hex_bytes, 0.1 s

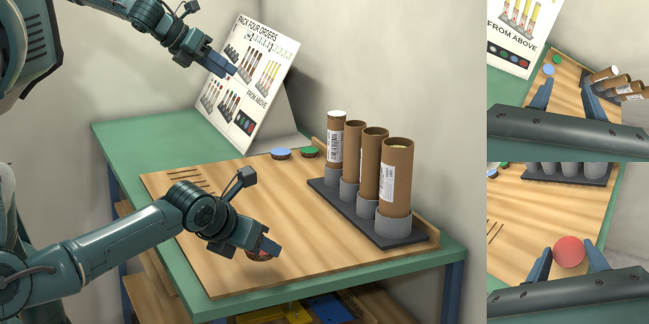R 11 589 1052, 49 64 59, 77 0 -63, 55. L -50 416 1519, 76 63 13, 42 -33 -85, 49. Base. Camera 656, -1 38 92, 100 3 0

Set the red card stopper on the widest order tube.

94486D7FD7D18018258DF8008008008008008008E7800800800
